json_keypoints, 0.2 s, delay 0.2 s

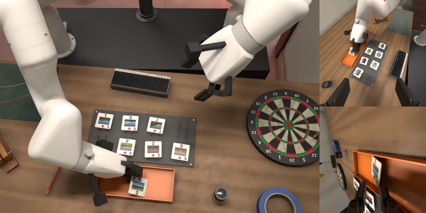R 569 -4 44, 5 72 -69, -5 -69 -72, 26. L 395 160 254, 21 -64 -74, -95 -31 0, 89. Camera 774 104 881, -44 -4 -90, -3 100 -3
{"right": {"points": [562.8, -90.6, 126.8, 570.3, 11.8, 60.5, 568.1, -19.9, 27.3]}, "left": {"points": [370.0, 236.3, 343.2, 343.6, 143.0, 254.1, 446.9, 177.0, 254.2]}}

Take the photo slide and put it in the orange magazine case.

{"right": {"points": [561.3, -116.2, 139.4, 569.0, -13.9, 73.0, 566.7, -45.6, 39.8]}}
